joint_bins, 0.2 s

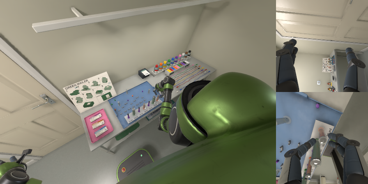R joints 46 15 92 34 -93 114, 459 -536 120, -7 -3 -100, -90 -43 8, 32, tips 0 -25 145, 12 24 146, -12 24 146. L joints 34 -12 143 0 -80 0, 467 482 389, 83 56 0, 0 0 -100, 126, tips 0 75 145, 12 -74 147, -12 -74 147. Torso joints 749. Base. Head -33 52. Camera 96 -42 899, 52 -34 -78, -55 -84 0

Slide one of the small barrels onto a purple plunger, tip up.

120 128 145 128 118 143 70 128 128 128 128 128 128 128 128 128 128 128 128 128 128 128 255 128 128 128 128 128 128 128 128 128 128 128 128 128 128 128
